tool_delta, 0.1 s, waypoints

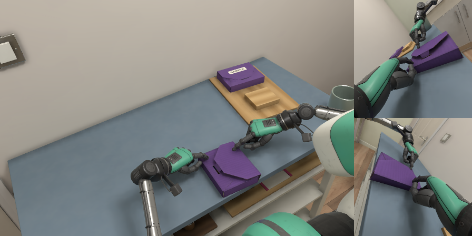R 191 801 733, -37 93 -2, -93 -37 -3, 0, tips 32 78 95, 29 109 122, 5 41 64, -10 38 59, -22 37 54. L -13 809 659, 29 91 28, -65 40 -64, 0, tips 33 -78 94, 29 -109 121, 5 -40 64, -10 -37 59, -22 -37 54. Base. Camera 822, -5 66 75, 100 8 0

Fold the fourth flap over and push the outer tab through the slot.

R500500501501500500500t500500499i500498501m500499501r500500501l500500501 L500502503498500499500t500500500i499511502m500500500r500500500l500499500 B500500500
